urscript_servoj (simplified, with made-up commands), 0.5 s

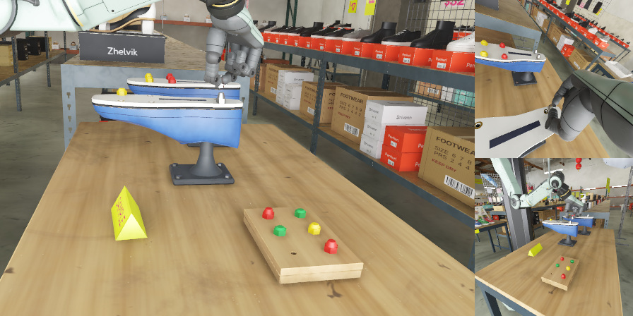R joints -61 20 93 35 -92 -40, 216 538 184, -17 -5 -98, -38 92 2, 3, tips 22 39 129, 25 68 131, 8 53 79, -13 51 71. Torso joints 721. Base. Camera 932 64 297, -77 56 -29, 57 82 6
servoj([-1.0720, 0.3471, 1.6208, 0.6089, -1.6099, -0.6935])
rq_move(248)
set_thumb([0.022, 0.039, 0.129])
set_index([0.025, 0.068, 0.131])
set_middle([0.008, 0.053, 0.079])
set_ring([-0.013, 0.051, 0.071])
set_torso([0.721])
set_base([0.000, 0.000, 0.0000])

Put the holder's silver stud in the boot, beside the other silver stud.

servoj([-1.0799, 0.3311, 1.6065, 0.6048, -1.5803, -0.7049])
rq_move(255)
set_thumb([0.023, 0.042, 0.127])
set_index([0.025, 0.065, 0.129])
set_ring([-0.014, 0.050, 0.071])
set_base([0.000, 0.000, 0.0001])
